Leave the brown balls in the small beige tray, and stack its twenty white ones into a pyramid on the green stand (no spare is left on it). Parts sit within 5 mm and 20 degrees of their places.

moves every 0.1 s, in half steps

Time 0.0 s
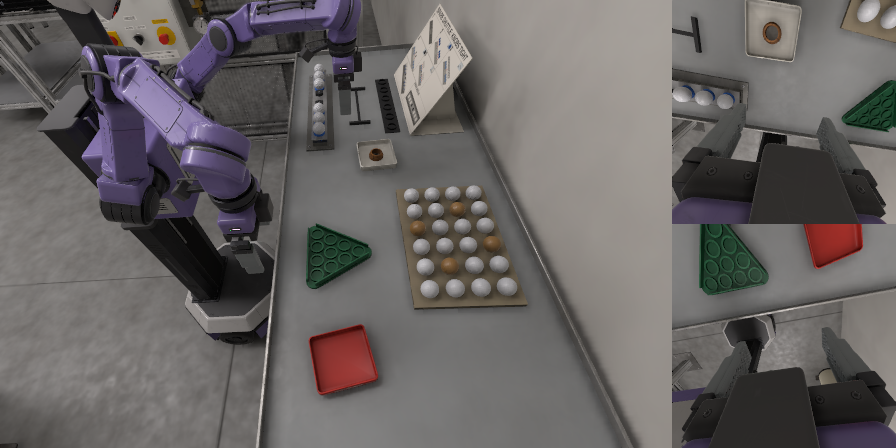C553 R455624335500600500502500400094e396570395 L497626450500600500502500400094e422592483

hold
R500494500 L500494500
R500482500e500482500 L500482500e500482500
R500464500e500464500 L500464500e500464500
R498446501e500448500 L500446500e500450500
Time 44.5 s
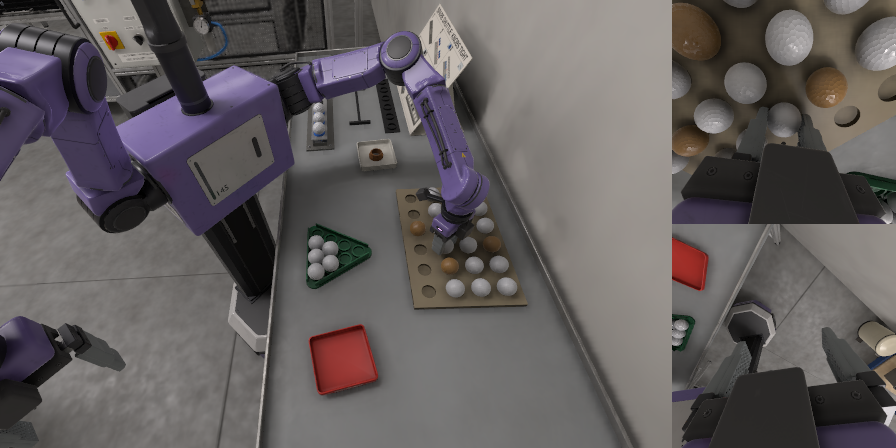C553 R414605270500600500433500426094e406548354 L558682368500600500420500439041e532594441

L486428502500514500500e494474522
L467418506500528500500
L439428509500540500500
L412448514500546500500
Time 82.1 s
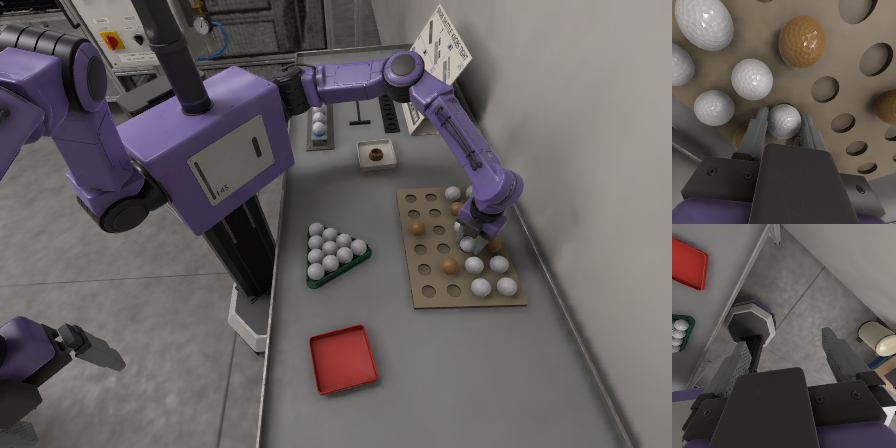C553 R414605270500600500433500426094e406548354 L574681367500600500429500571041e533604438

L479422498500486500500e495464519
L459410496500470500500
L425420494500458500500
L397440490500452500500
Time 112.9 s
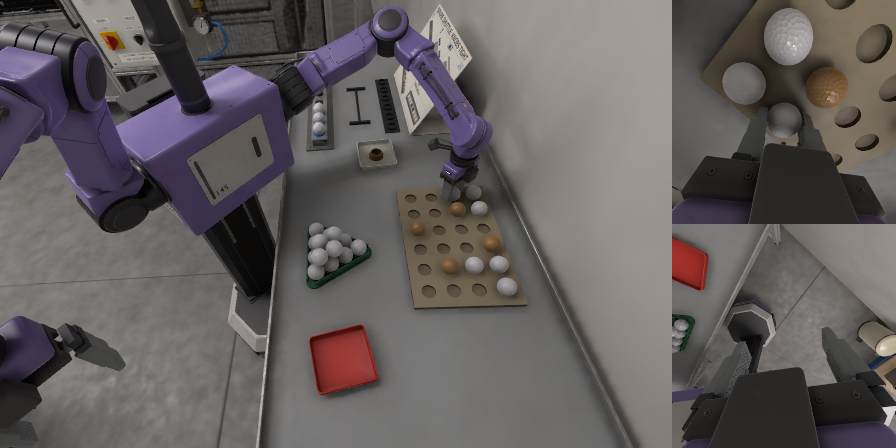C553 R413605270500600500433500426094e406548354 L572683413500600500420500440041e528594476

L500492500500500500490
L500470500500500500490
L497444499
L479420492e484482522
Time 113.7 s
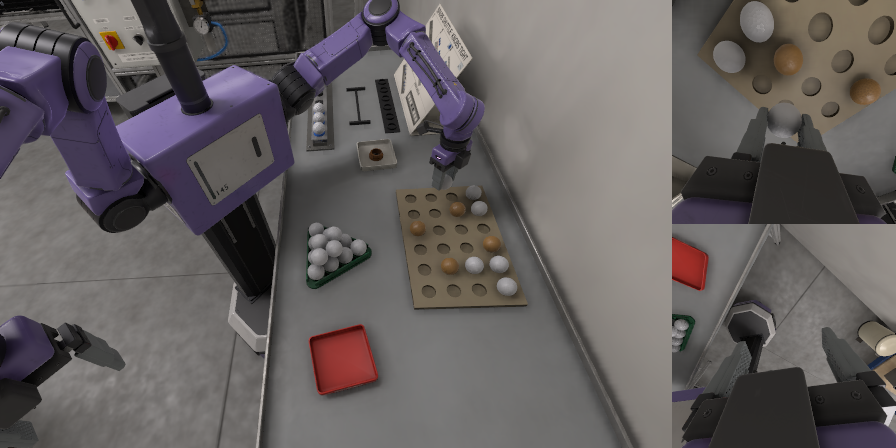C553 R413604271500600500433500426094e406548354 L560665408501600500420500441041e524589481

L369480455501504502500
L366486454501504502500
L364488453501504502500e490462478
L362488454499504503500
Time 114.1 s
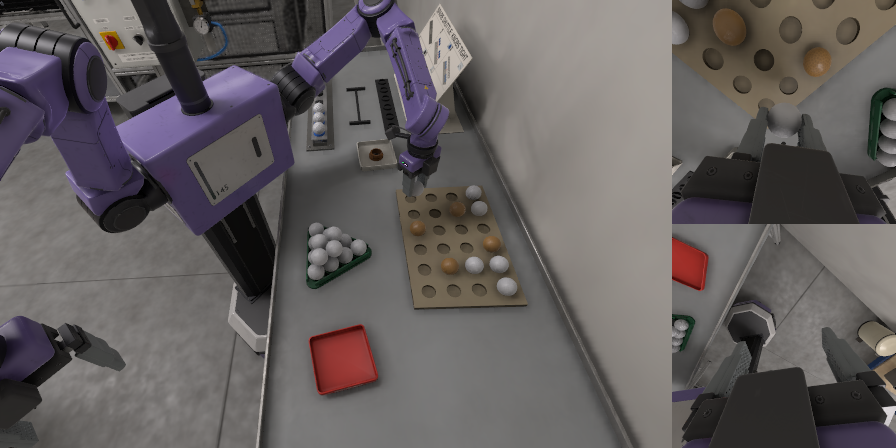C553 R414605270500600500433500426094e406548354 L538663401501600500418501442041e521583479

L362488454499504503500
L362490454499504503500
L362490454501504502500e487448440
L362490454501504502500e485450432
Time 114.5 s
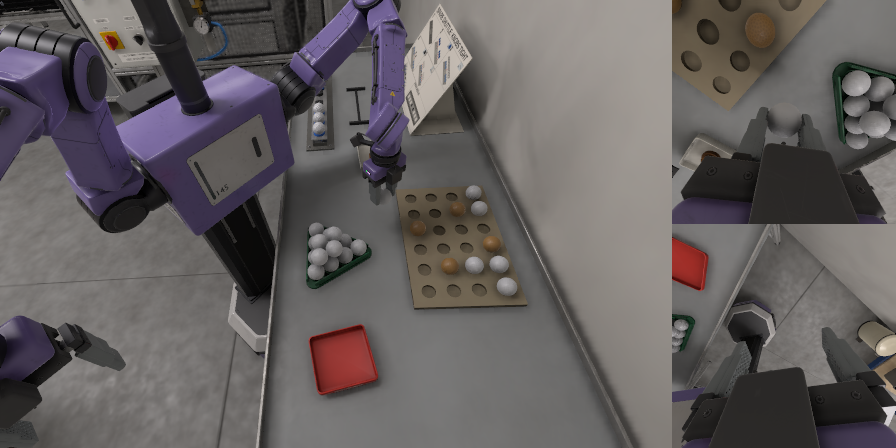C553 R414605271500600500433500426094e406548354 L519661394501600500417501444041e519574472

L364490453499504503500e482450425
L362494454499504503500e476450416
L364496455499504503500e471452410
L367502456499504503500e469458404
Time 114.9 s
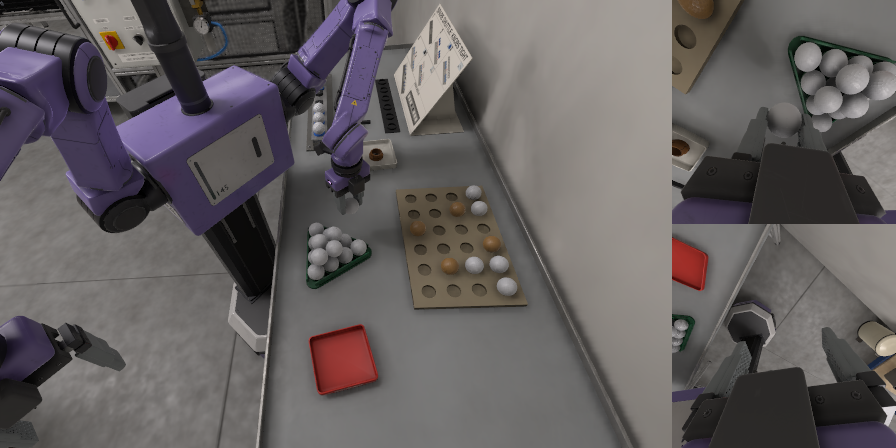C553 R413605271500600500433500426094e406548354 L495660385501600500416501446041e515566458

L375504459499504503500e465464406
L395506465499504503500e468472418
L417506475499504503500e474482437
L449504483
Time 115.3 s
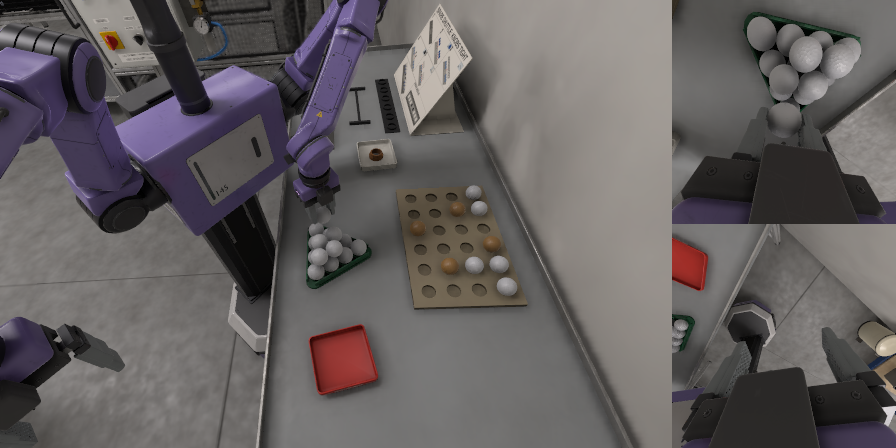C553 R413605270500600500433500426094e406548354 L478660380501600500415501448041e510560444

hold
L490500498
hold
L498500501
hold
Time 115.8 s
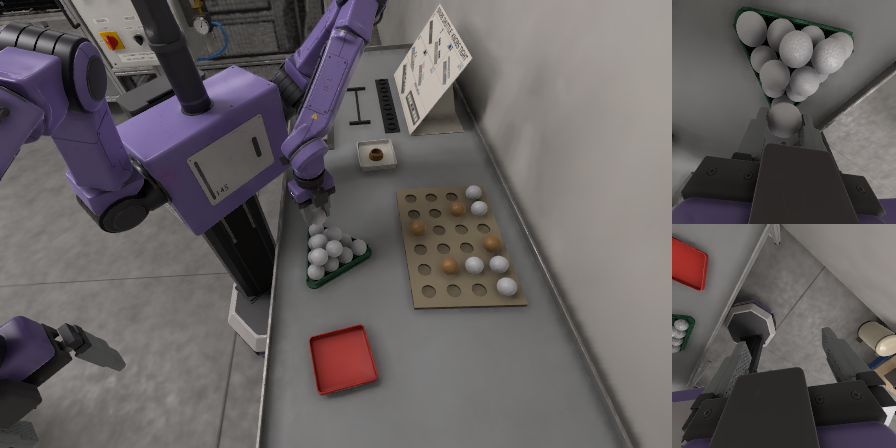C553 R414605270500600500433500426094e406548354 L476660379500600500415500448041e509560442

L497514499
L497540499
L498560501
L498562501e502514455
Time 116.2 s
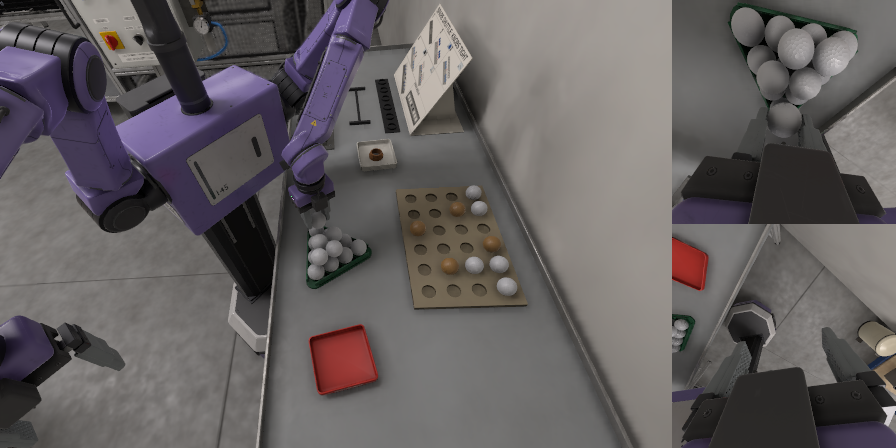C553 R413604271500600500433500426094e406548354 L476665379500600500415500448041e509560438

L500550500e504514465
L500532500
L500518500
L500508500
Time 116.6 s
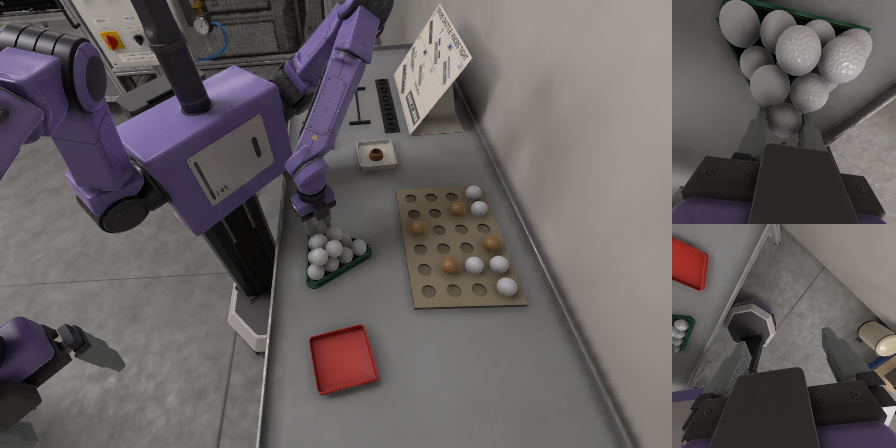C553 R413605270500600500433500426094e406548354 L476672379500600500415500448041e509562433

L500504500500500500511
hold
hold
hold
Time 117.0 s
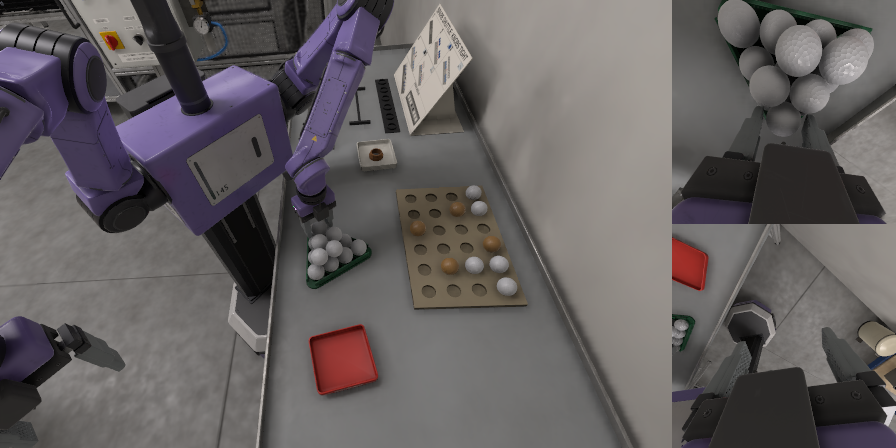C553 R413605270500600500433500426094e406548354 L476673379500600500415500448052e509562433

L500486500
L498464501
L510442498500508500500
L532430493500524500500e521506558
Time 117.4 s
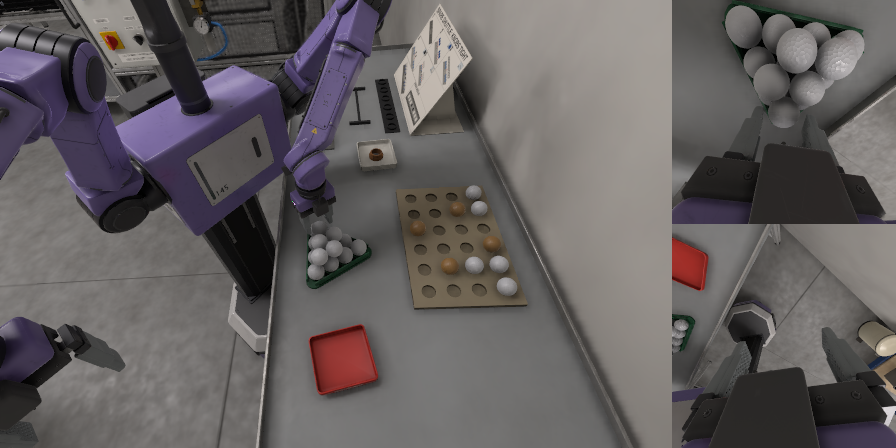C553 R413605270500600500433500426094e406548354 L477667379500600500414500450052e509561436

L561442484500538500500e538524556
L590466476500544500500e550542544
L610494471500548500500e554552529
L619510467502548499500e554558518
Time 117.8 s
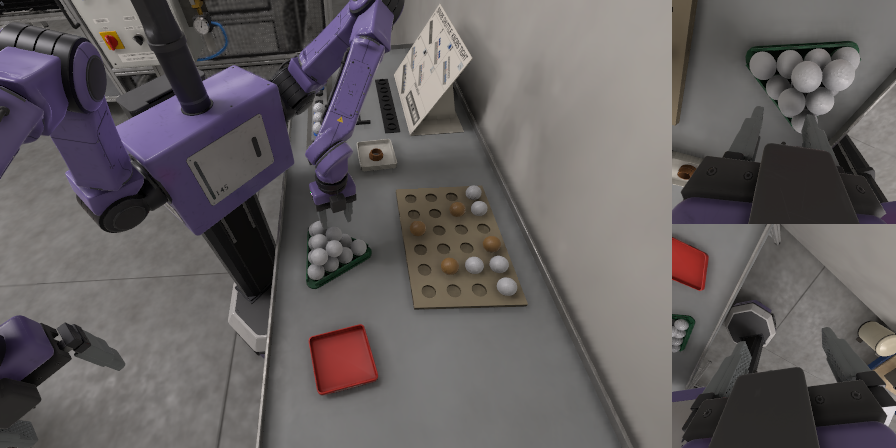C553 R413604271500600500433500426094e406548354 L491661375499600500404499473052e516567445

L621518467501548497500e549560511
L622520468501548497500
L622522468499548498500
L622522468499548498500
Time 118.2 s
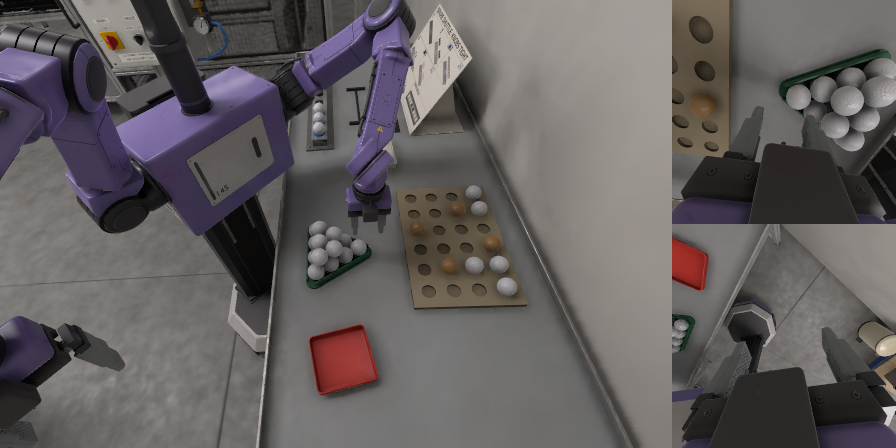C553 R413605270500600500433500426094e406548354 L510664370499600500400499500052e524576446

L622522468499548498500
L622522468499548498500e529554487
L621520467499550498500e527556482
L621520467499550498500e523554477
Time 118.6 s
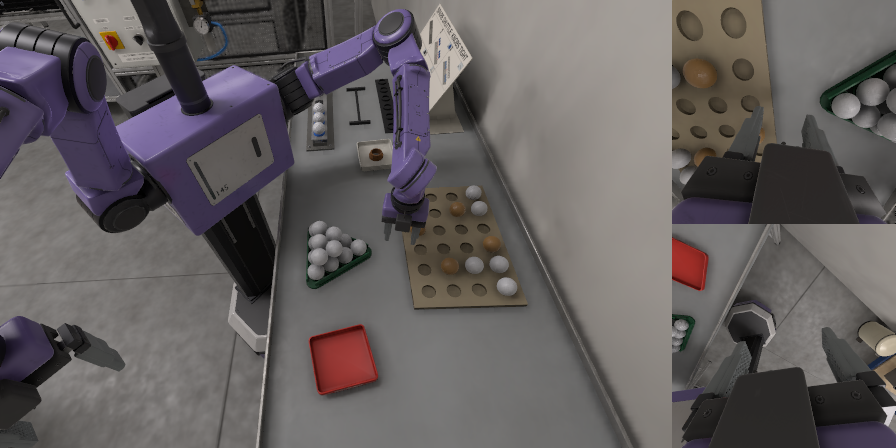C553 R413605270500600500433500426094e406548354 L528667365499600500403499524052e529585445

L621522467499548498500e518554470
L621520467499548498500e514552463
L623520466499548498500e510552458
L623518466499548498500e506552449
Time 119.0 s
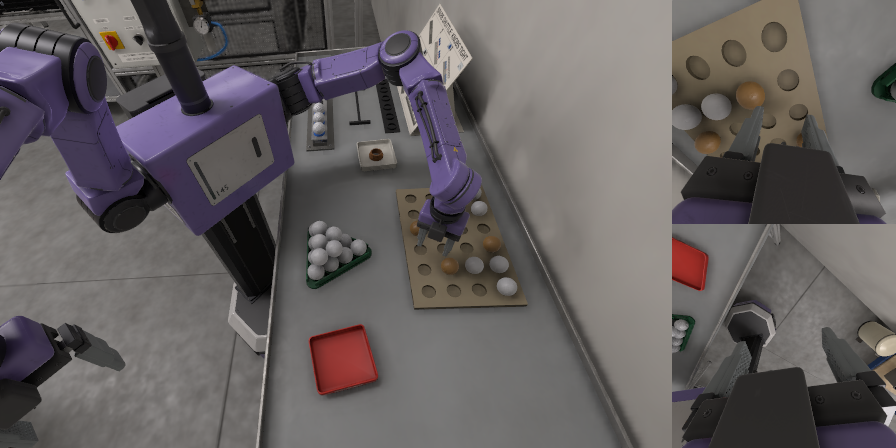C553 R414604270500600500433500426094e406548354 L550671359499600500415499552052e531594439

L618516466499548498500e502554440
L614512467499548498500e496554436
L601510471499546498500
L582508477499540498500
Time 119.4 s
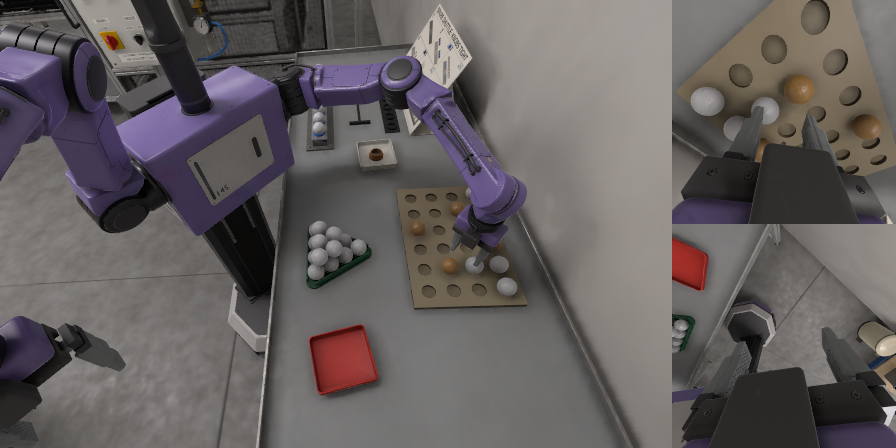C553 R414605270500600500433500426094e406548354 L568673355499600501431499573052e531602429

L554506483497530499500
L528504490
hold
L503500497
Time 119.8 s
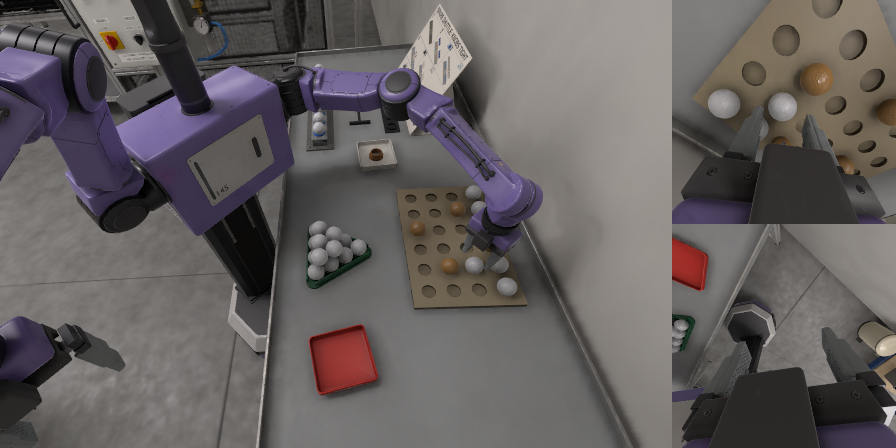C553 R413605270500600500433500426094e406548354 L573674353499600500439499579052e530606423

hold
L501500497499500498500
hold
hold
L501520502
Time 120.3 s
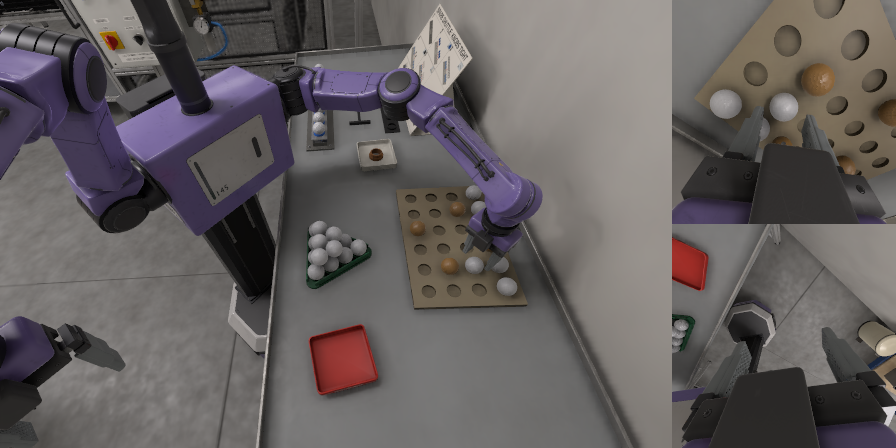C553 R413605270500600500433500426094e406548354 L574674353500600500439500579052e530606423

L503540501
L503550501
L502544499
L500532500
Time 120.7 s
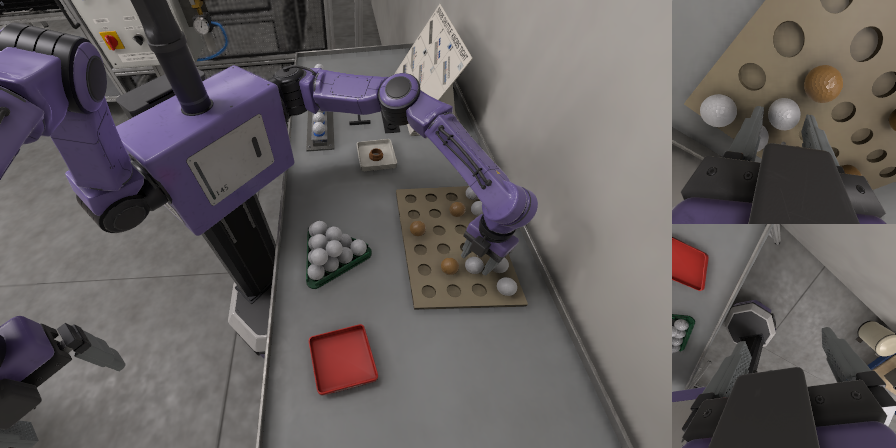C553 R414605270500600500433500426094e406548354 L574680353500600500439500579052e530609422

L500520500
hold
L498504501500500500460
L500500500500500500460
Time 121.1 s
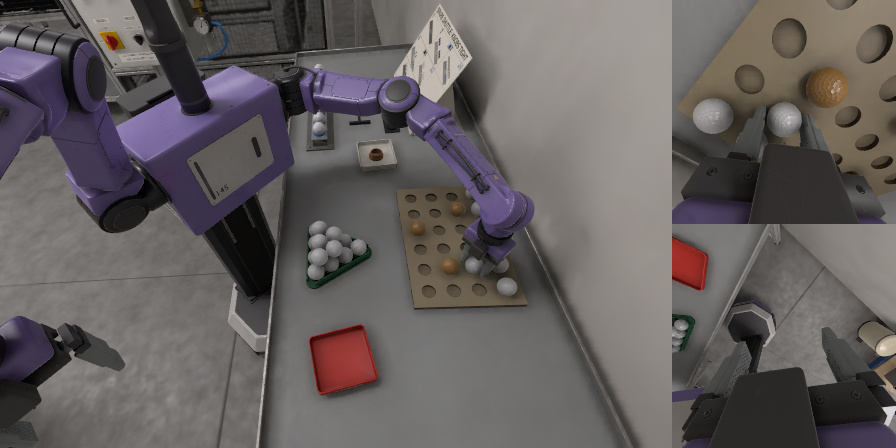C553 R413605270500600500433500426094e406548354 L574683353500600500439500579041e530610422

L500498500500500500490
L500498500500500500490
L500492500500500500490
L498470501
L496442502500502500500
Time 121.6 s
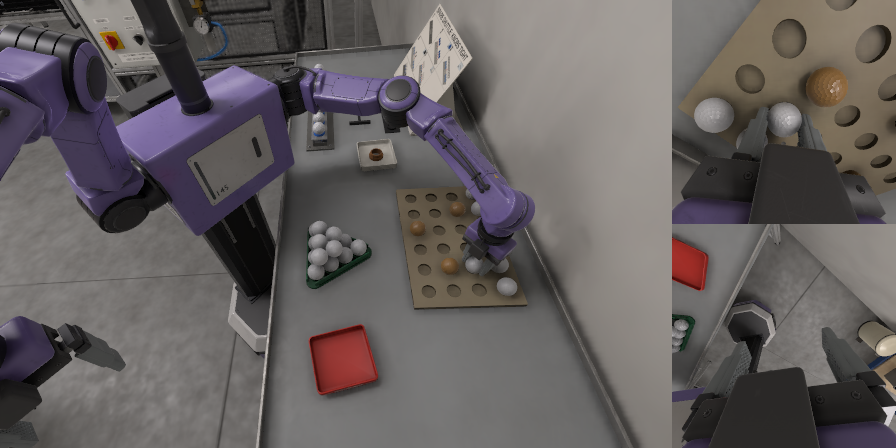C553 R414605270500600500433500426094e406548354 L574681353500600500439500579041e530610422

L478418505500510500500e506458528
L454406509500518500500e509448546
L418420517500526500500
L390438524502528499500
